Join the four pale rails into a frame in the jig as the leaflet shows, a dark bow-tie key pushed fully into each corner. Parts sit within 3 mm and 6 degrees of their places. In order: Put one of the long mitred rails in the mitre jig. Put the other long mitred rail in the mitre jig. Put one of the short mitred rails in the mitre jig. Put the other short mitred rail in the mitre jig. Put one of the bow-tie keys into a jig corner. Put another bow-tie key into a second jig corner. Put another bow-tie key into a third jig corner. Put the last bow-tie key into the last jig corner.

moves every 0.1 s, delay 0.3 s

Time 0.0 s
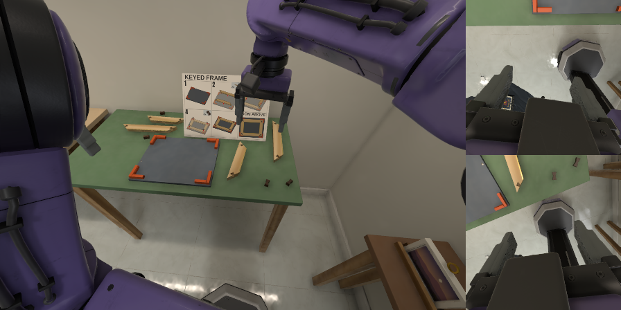C547 R517567339500600500596500471094e551519262 L401579330500600500596500472094e464510275 E517547

hold
R500498500 L500498500
R500493500e500493500 L500493500e500493500
R500486500e500485500 L500485500e500485500
R500477500e500477500 L500477500e500477500
R500470499e500473500 L500470499e500473499
R500466499e500472500 L500467499e500471498
R500466500e499472500 L500466500e500471498
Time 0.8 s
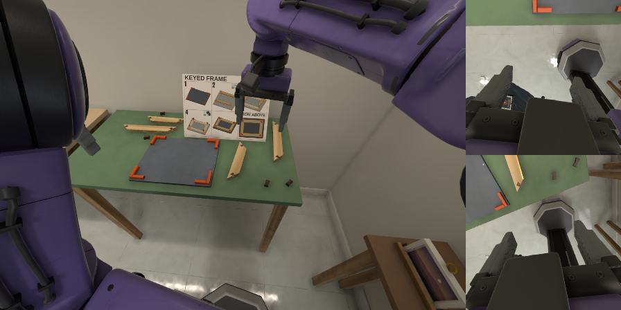C547 R517567339500600500596500472094e551519262 L401578330500600500596500472094e464509275 E517547

R500469500e500472500 L500469500e500471499
R500471500e500472500 L500471500e500472500
R500473500e500472500 L500472500e500472500
R500473500e500472500 L500473500e500472500
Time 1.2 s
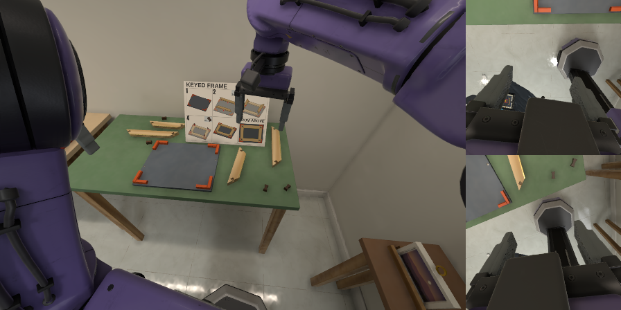C547 R517566339500600500596500472094e551520262 L401577330500600500596500472094e464510275 E517547

R501472500e500472500 L500472500e500472500
R500472500e500472500 L501472500e500472500
R500472500e500472500 L501472500e500472500
R500473500e500472500 L500473500e500472500
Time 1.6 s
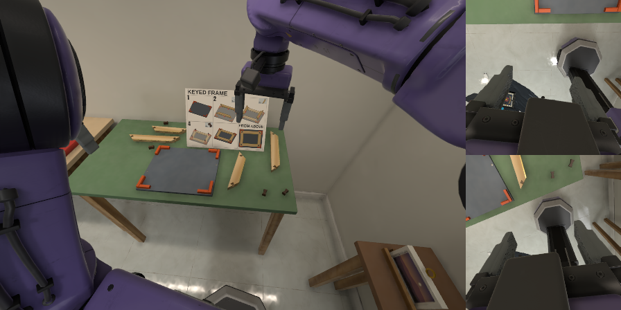C547 R517566339500600500596500472094e551520262 L401577330500600500596500472094e464510275 E517547

R500475500e500472499 L500475500e500472501
R500480500e501473499 L500480500e501474502
hold
R500494500 L500494500
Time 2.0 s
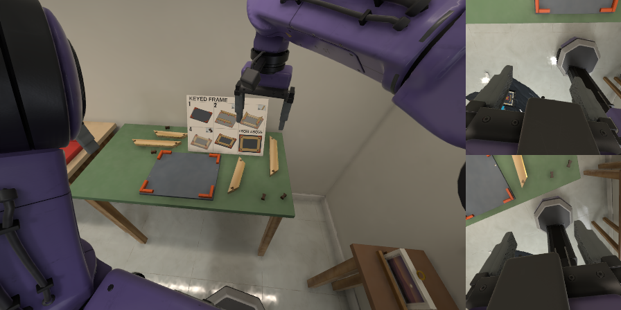C547 R517566339500600500596500472094e551520263 L401577330500600500596500472094e464510275 E517547

hold
hold
hold
hold
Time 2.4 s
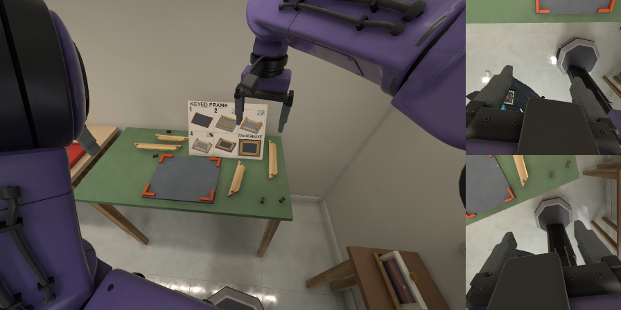C547 R517567339500600500596500471094e551520263 L401579330500600500596500472094e464510275 E517547

hold
Re508501503
Re515503507
Re519504509
R501500500
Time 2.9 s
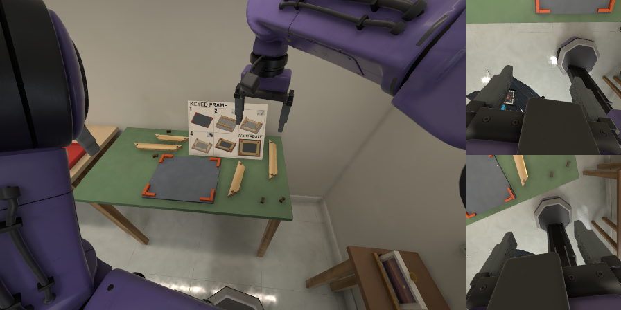C547 R517567339500600500596500472094e551520263 L401578330500600500596500472094e464510275 E517547

hold
hold
hold
hold
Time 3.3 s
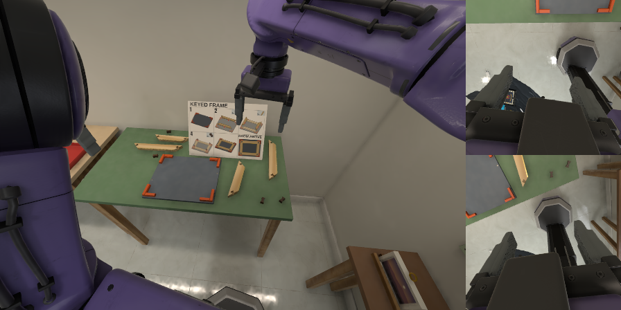C547 R517568339500600500596500471094e556521265 L401579330500600500596500472094e464510275 E517547

B500500504
B500500512
B500500522
L499500499 B500500533
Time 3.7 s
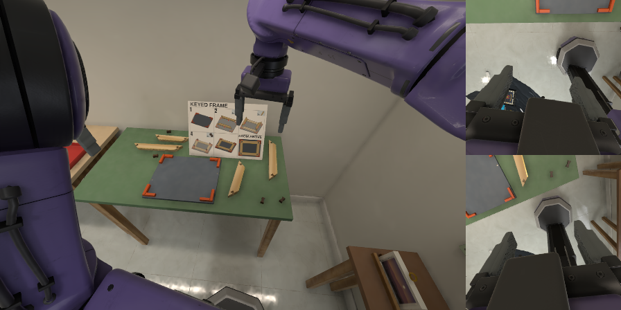C547 R517568339500600500596500472094e556521265 L401579330500600500596500472094e464510275 E517547

B500500542
L498500498 B500500551
R498500500 L498500499 B500500559
B500500567
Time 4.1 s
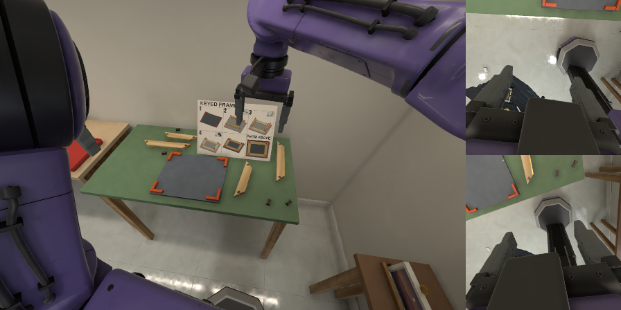C547 R517568339500600500596500472094e556521265 L401579330500600500596500472094e463510275 E517547

L499500499 B500500573
B500500577
B500500581
R499499499 B500500584
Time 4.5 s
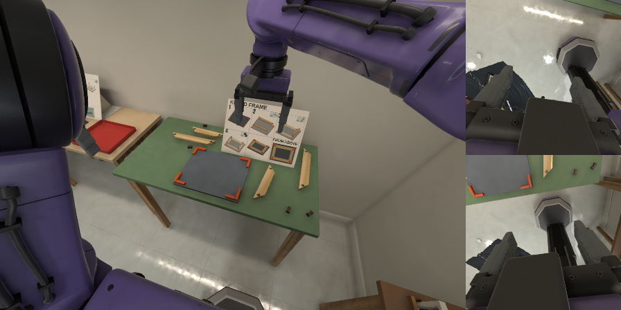C547 R517568339500600500596500472094e557521263 L401579329500600500596500472094e465510276 E517547

B500500585
B500500585
B500500583
B500500581
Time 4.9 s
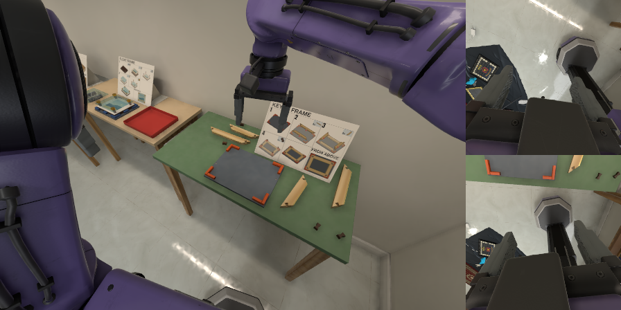C547 R517568339500600500596500472094e557521263 L401579329500600500596500472094e465510276 E517547

B500500577
B500500572
B500500566
B500500558
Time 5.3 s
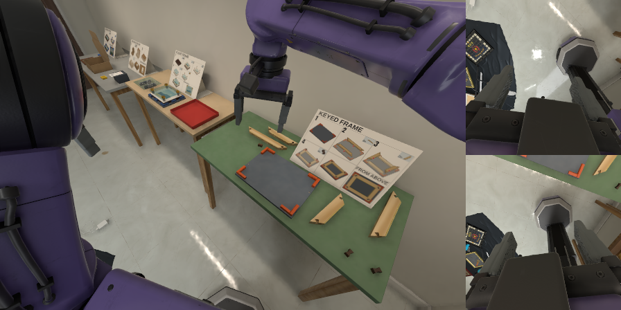C547 R517567339500600500596500472094e557521263 L401579329500600500596500472094e465510276 E517547

B500500550
R502500500 B500500541
L502499500 B500500532
B500500522
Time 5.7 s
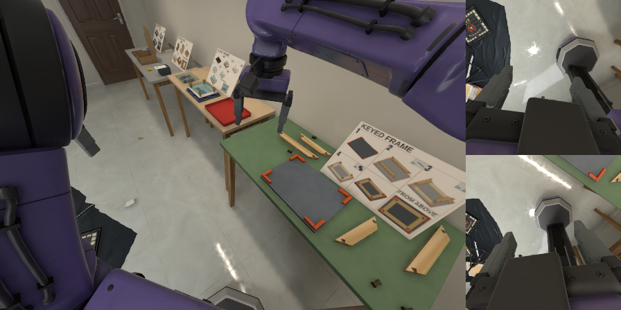C547 R517567339500600500596500472094e557521264 L401579329500600500596500472094e465510276 E517547

L502499501 B500500511
R502500499 L502500501 B503500503
B510500499
B520500499
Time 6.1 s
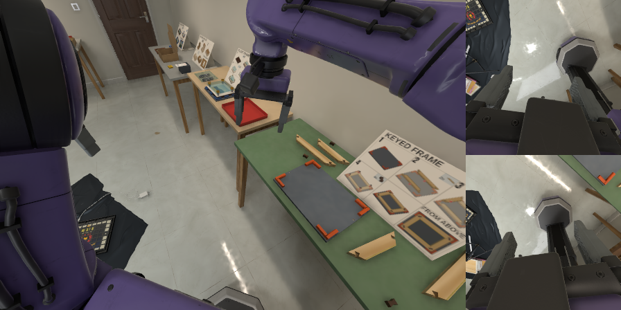C547 R517567339500600500596500472094e556521265 L401579329500600500596500472094e464510275 E517547

B531500499
B540500500
B549500500
B556500500
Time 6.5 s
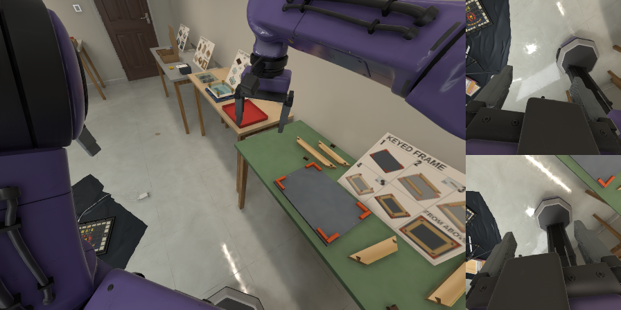C546 R517567339500600501596500472094e556521265 L401579330500600501596500472094e463510275 E517547

B563500499
B567500500
B570500500
R501501502 B572500500
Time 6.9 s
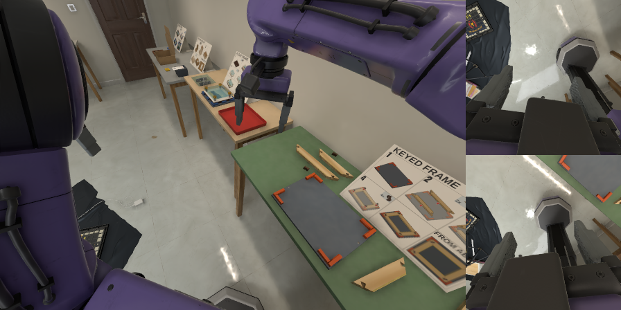C547 R517567339500600500596500472094e555521262 L401579330500600500596500472094e463510272 E517547

B572500499
B570500499
B567500500
B562500500
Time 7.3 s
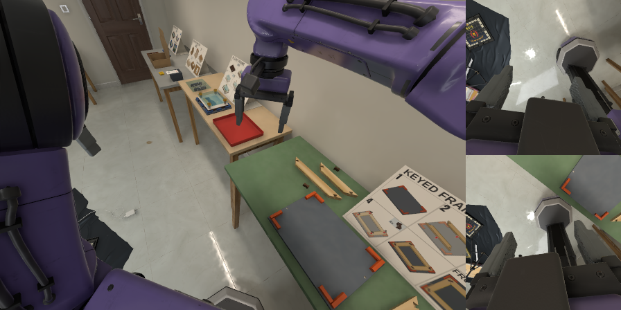C547 R517568339500600500596500472094e555521261 L401579330500600500596500472094e463510271 E517547

B556500500
B548500500
B540500500
B530500500
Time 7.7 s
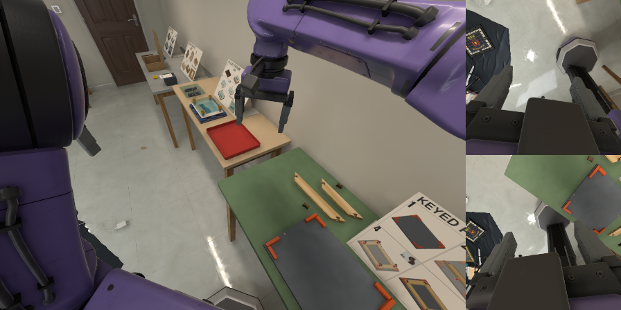C547 R517568339500600500596500472094e555521261 L401579329500600500596500472094e463510272 E517547

B520500500
B510500500
B503500496
B499500487
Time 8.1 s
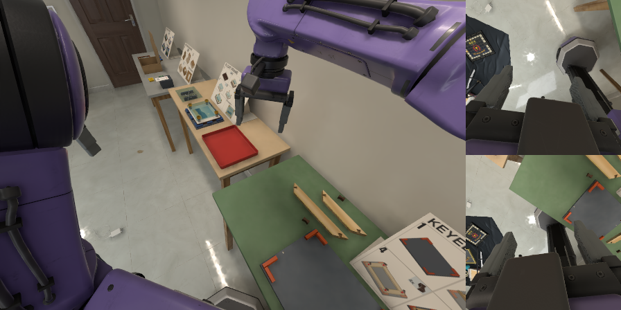C547 R517568339500600500596500472094e556521263 L401579329500600500596500472094e463510273 E517547

B499500476
R502500500 L502499501 B500500465
B500500454
B500500445
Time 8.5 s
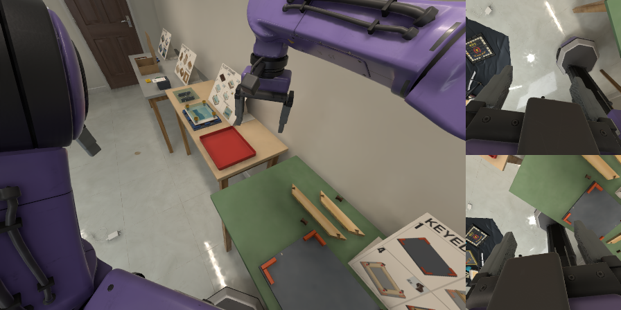C547 R517567339500600500596500472094e556521266 L401579330500600500596500472094e464510275 E517547

R502500500 L502500500 B500500437
R501499498 B500500431
R501499498 L501499499 B500500425
B500500420
